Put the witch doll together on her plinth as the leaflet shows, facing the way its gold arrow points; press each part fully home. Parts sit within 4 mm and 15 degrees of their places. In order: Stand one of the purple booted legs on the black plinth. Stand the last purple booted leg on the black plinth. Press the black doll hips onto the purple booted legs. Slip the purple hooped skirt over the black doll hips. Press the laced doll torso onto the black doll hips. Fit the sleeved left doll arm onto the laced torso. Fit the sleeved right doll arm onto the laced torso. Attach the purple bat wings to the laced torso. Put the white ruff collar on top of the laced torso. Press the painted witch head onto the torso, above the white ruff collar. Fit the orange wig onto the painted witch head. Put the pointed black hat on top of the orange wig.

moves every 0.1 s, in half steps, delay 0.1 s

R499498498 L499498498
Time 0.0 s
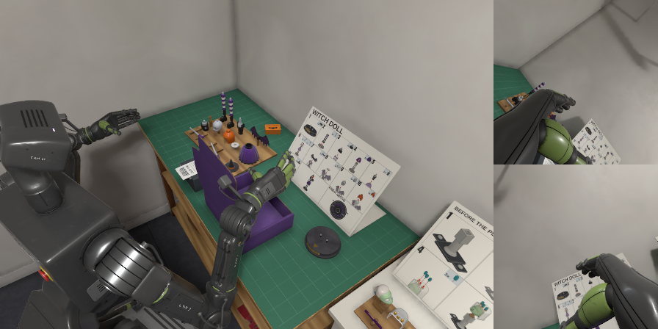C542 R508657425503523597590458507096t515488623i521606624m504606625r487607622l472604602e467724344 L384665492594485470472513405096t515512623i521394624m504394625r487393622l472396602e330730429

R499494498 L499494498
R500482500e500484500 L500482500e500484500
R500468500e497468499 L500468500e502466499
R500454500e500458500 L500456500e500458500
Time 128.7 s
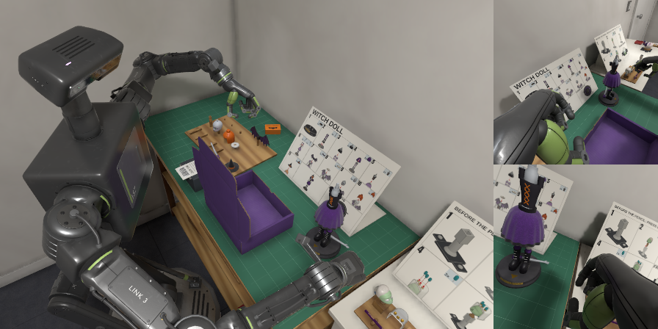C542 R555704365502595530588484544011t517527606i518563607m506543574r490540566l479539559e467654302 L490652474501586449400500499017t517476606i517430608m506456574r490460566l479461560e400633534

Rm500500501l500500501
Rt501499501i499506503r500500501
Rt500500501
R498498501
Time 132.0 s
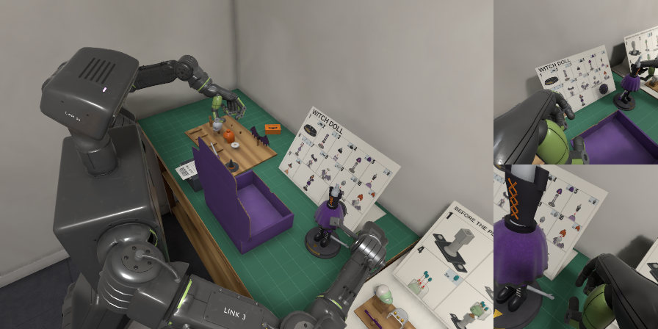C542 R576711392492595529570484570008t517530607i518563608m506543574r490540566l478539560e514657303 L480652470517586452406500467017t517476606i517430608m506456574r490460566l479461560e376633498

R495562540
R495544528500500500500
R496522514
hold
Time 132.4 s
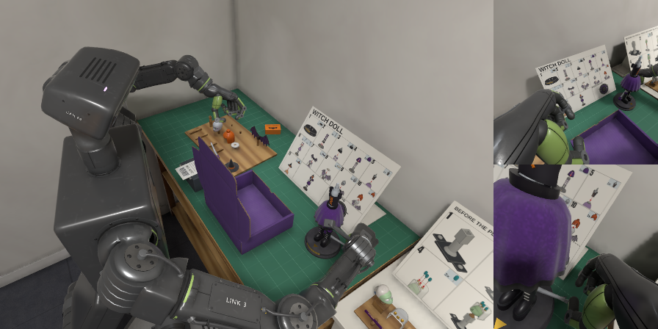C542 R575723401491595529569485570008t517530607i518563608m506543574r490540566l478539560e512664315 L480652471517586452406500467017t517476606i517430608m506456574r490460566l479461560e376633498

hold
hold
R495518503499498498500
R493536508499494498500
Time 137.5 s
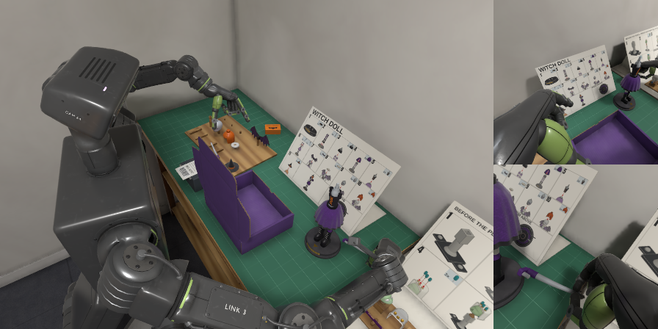C542 R586716382491596528568485572000t518537606i519553608m507545563r490543556l478542551e513660310 L480652470517586452406500467071t515512623i515394624m506456574r490460566l479461560e376633498

R496492497 L500498496t500489502i500505502
R489470497507502496500 L507502484494494506500i500511502
R481446495512506493500 L517504472488488511500t500486501i500511501
R472424491517508490500 L524506461484484516500i500512500
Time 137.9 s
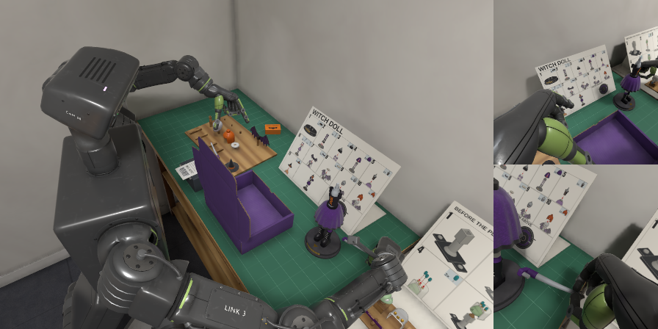C542 R585714382492595530568483571000t518537606i519553608m507545563r490543556l478542551e513660307 L481652469517585451406498465062t515505624i515400625m506456574r490460566l479461560e377632498

R465410490521508488500e485476419 L528508457480482518500i500510500
R458408491523510487500e481472421 L530510456478480519500i500512500
R451410495524510486500e474482430 L528510457478478519500t500498498i500511500
R438418496524510486500e465494433 L528508459478480519500t500492499i500511500
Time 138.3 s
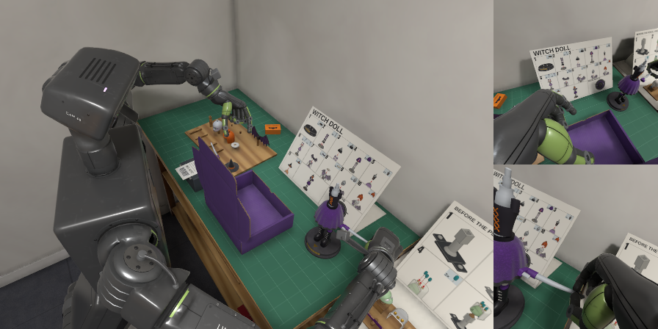C542 R579696381503590544570467563000t518537606i519553608m507545563r490543556l478542551e509656289 L487654460513579440413480454045t515496625i515415626m506456574r490460566l479461560e387625501

R426430495527510487500 L526508460478480519500t500490500i500512500
R411446497527510487500 L526508460478478519500t500489500i500507500
R402464497527510487500 L526508460478480519500t500490500i500506500
R401480496524510486500 L524510461478480519500t500490500
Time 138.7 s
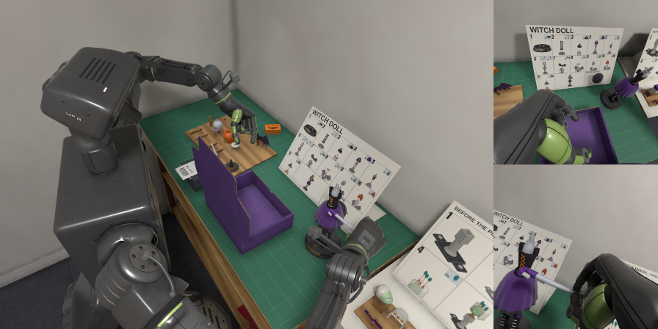C542 R564680381516579559570448549000t518537606i519553608m507545563r490543556l478542551e499658275 L493656451512570430426460447028t515486625i515429626m506456574r490460566l479461560e398618503

R405492494523510487500 L524508461478480519500t500501500
R419500495519508489500 L524508461478480519500t500497499i500507498m500500499r500500499l500500499e550474495
R440504495514506492500 L525508463478480519500t500495500i500501500m500500501r500500501l500500499
R466502496507504496500 L525508463478480519500t500495500m500500501r500500501l500501500
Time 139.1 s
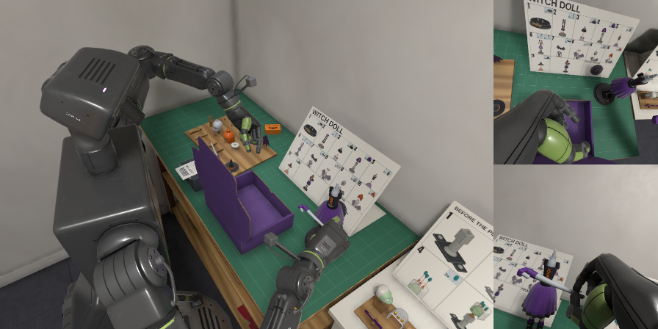C542 R544677380528565570567435534000t518537606i519553608m507545563r490543556l478542551e481676271 L499658442514560421441440445020t515480624i515434625m506456574r490460566l479461560e409613502

L524510461478480519500t500496500l500500501
L526510460478480519500
L524510461478480519500
L523508460478478519500
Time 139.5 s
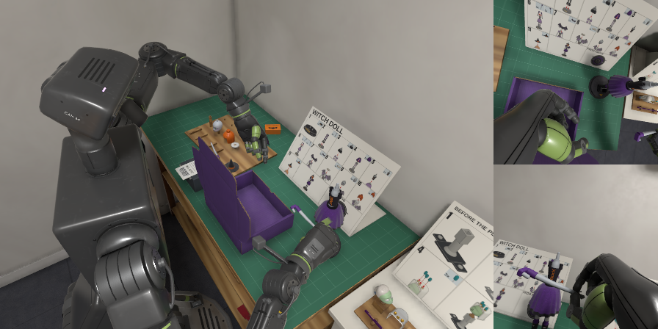C542 R540677380530563572567432531000t518537606i519553608m507545563r490543556l478542551e476680271 L505660434519548414460424449015t515474624i515433626m507457575r490460567l479461560e420610500

L523508460478478519500
L522510458478480519500e546492484
L524510457478480519500
L527510458478480519500
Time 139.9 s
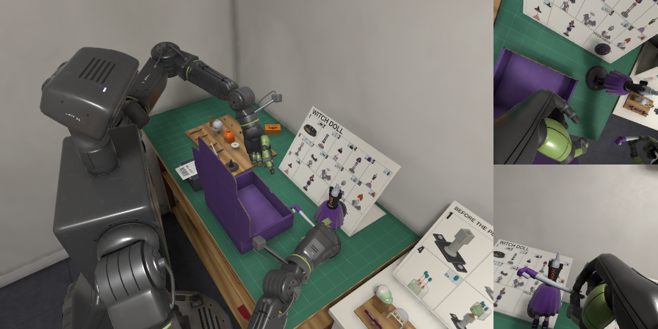C542 R540677380530563572567432531000t518537606i519553608m507545563r490543556l478542551e476680271 L511662425526537411480412458014t515474624i515433626m507457575r490460567l479461560e430609498

L526510456478480519500
L527510450480482518500
L530512447482482517500
L525512447488488511500
